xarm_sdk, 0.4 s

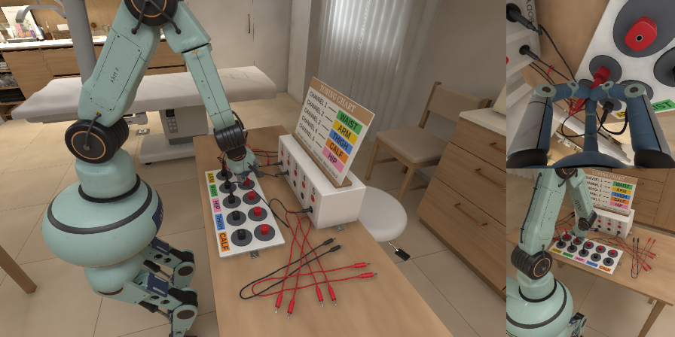R 377 41 65, 25 45 -86, -97 6 -25, 1, tips 0 -8 132, 6 3 129, -9 5 133. Base. Camera 232 -704 612, 18 80 -57, 97 -24 -2
arm.set_servo_cartesian([377.4, 41.4, 64.9, -163.6, 26.8, -86.0])
arm.set_gripper_position(5)
arm.move_thumb(0.0, -8.3, 132.4)
arm.move_index(5.8, 3.4, 128.9)
arm.move_middle(-8.8, 5.4, 132.8)
base.move(0.0, 0.0, 0.0)

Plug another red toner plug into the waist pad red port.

arm.set_servo_cartesian([378.2, 41.7, 48.7, -163.9, 26.7, -86.2])
arm.set_gripper_position(85)
arm.move_thumb(0.0, 10.7, 115.6)
arm.move_index(-14.9, -8.6, 109.1)
arm.move_middle(16.2, -9.5, 106.6)
base.move(0.1, -0.1, 0.0)
